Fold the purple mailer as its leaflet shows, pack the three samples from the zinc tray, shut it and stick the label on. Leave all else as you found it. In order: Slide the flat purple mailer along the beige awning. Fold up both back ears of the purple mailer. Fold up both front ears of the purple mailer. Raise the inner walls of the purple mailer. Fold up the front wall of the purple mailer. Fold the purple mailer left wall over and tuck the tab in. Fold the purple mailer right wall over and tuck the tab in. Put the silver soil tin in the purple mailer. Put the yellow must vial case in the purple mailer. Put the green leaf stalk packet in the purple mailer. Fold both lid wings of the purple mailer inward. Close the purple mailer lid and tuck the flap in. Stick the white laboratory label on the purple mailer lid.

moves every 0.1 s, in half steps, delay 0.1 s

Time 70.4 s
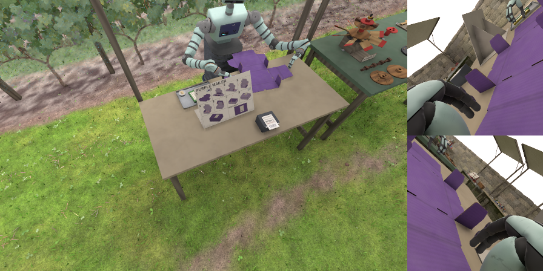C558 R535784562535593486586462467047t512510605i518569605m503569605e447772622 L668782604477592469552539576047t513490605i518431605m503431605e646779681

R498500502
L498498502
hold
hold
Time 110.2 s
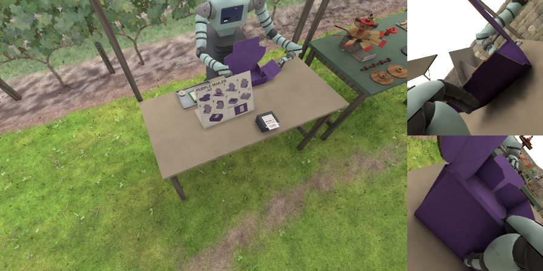C558 R546789564503600499595497531005t513542604i518558605m504561604e479749611 L646784605458583464563555555065t513500604i518422606m503423605e638759689

R501530506t501509496i500494499
Ri500495499m500501500
R501530506
Rt501508496
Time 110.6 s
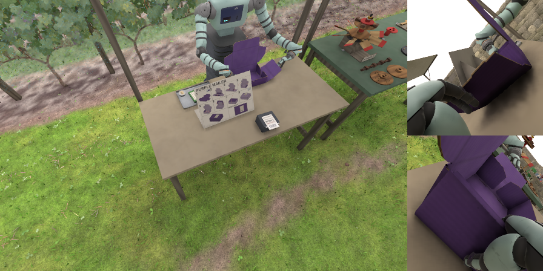C558 R546789564503600498595498531006t513542603i518559605m504562604e480749611 L646784605458583463563555555065t513500604i518422606m503423605e638759689

hold
Rt501508497
Ri500496499
Rt502511496i500494499m500499500 L499500496500502500500
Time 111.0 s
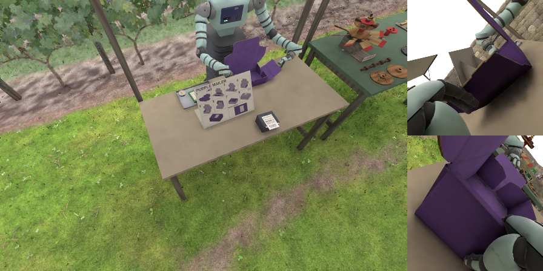C558 R546789564503600499595498531007t513541603i518559605m504562604e480749611 L646784605458583463563555555065t513500604i518422606m503423605e638759689

Rt503521490i500487497m500496500 L490500490500512500500
Rt504527484i499483495m500493499 L478498482498520502500
Rt504527484 L464478477490516512500
Rt504529484i499482494m500494498 L454460475485508524500
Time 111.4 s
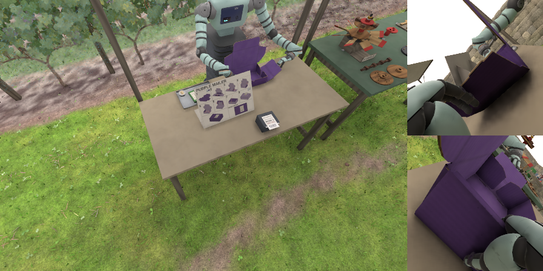C558 R546789564503600499595498531004t513542603i518558605m504560604e480749611 L643784604455583466567556549065t513500604i518422606m503423605e638758685

L443460473488512521500
L438470466494522511500
L433480463497524507500
L429484464497520505500
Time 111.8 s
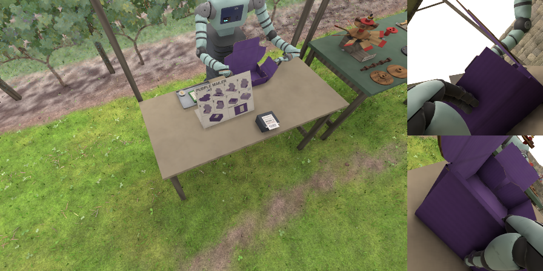C558 R546789564503600499595498531004t512542604i518558605m504560604e480749611 L630776597441573466563568536065t513500604i518422606m503423605e635758679

R501528506 L427488467499516504500
L430492468500512502500
R501526506 L432500470500508500500i499500499
L435506473500506500500
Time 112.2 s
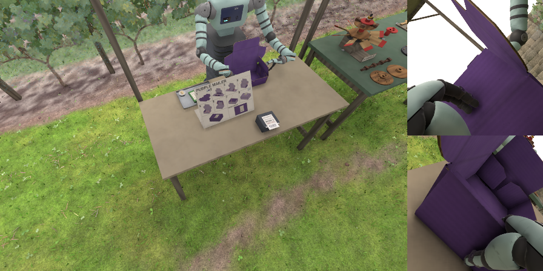C558 R546789564502600498595498531004t512543604i518558605m504560604e480749611 L615773590435571473566570527065t513500604i518423606m503423605e630757671

L446510479i499498499
L459510482i500499500
L478506491m500499501
L493502497
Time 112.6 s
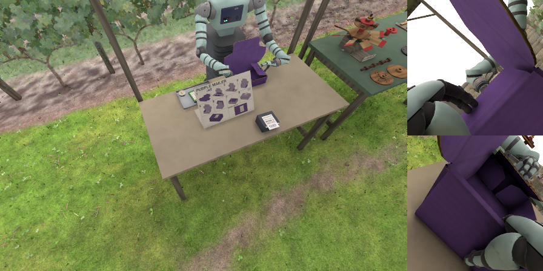C558 R546789564502600498595498531004t512543604i518558605m504560604e480749611 L603774585434571475566571525065t513500604i517423605m503422605e624758667

Lt500498500
L500502498
L500502498500500498500i501504500
L497504495504500489500t500492501m500502500e495502497
